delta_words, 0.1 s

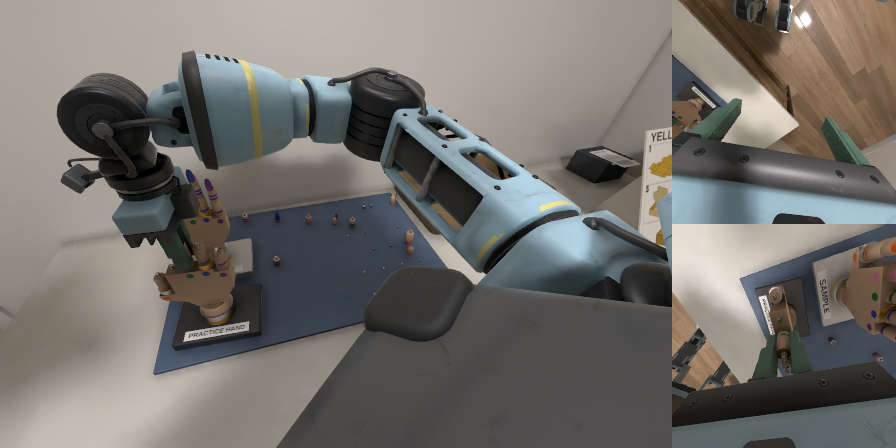R -231 304 288, 0 100 0, -19 0 98, 17. L -262 122 -102, 0 100 0, -61 0 -79, 110. Base. Head -52 40. Camera 488, 0 64 76, 100 0 0

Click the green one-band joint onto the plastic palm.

R left 1 down 3 near 1 tipaway 0 close 17 L right 0 B500500500
